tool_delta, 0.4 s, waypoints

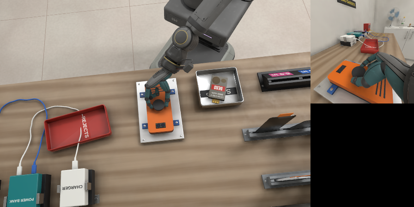R -27 740 275, 10 69 -72, -99 0 -13, 22, tips 17 15 104, 15 62 105, 5 38 53. Camera 1588, -5 94 35, 100 5 0

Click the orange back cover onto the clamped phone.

R504500497499500500513t497490500i499511500m500500504
